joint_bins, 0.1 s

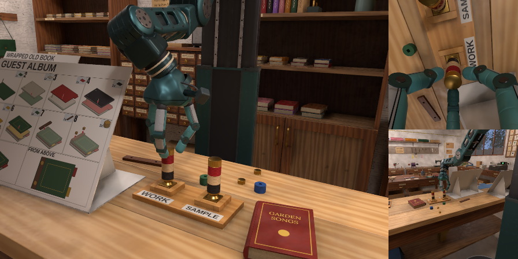R joints 8 37 47 31 -110 53, 526 -11 108, 0 -1 -100, 54 -84 0, 31, tips 0 -24 152, 21 12 152, -21 12 153. Torso joints 839. Base. Camera 1108 205 320, -93 -26 -27, -27 96 3

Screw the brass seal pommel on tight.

128 128 128 128 128 128 39 128 129 128 128 128 128 129 128 128 128 128 128 128
